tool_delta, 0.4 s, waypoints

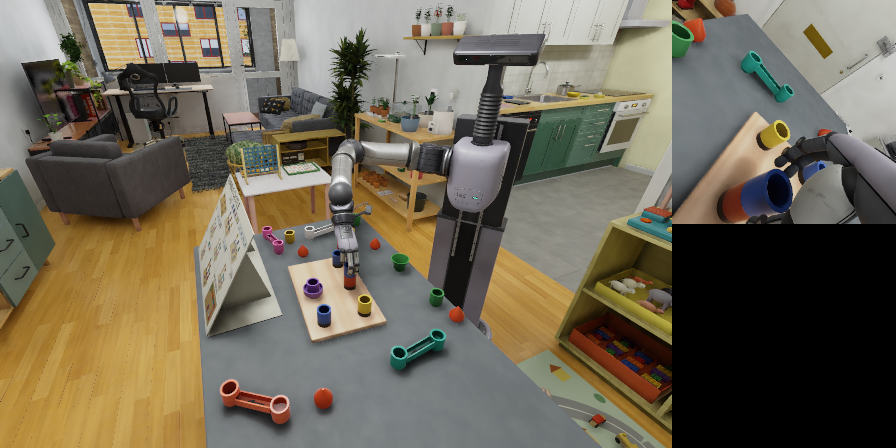R 39 544 725, 0 100 -3, 14 -3 -99, 49, tips 13 7 104, 21 69 105, 5 69 105, -8 34 51. Base. Camera 636, 0 49 87, 100 0 0

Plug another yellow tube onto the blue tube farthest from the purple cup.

R515423464501500500503t500499500i499502500m501502500r500500505 B500500500
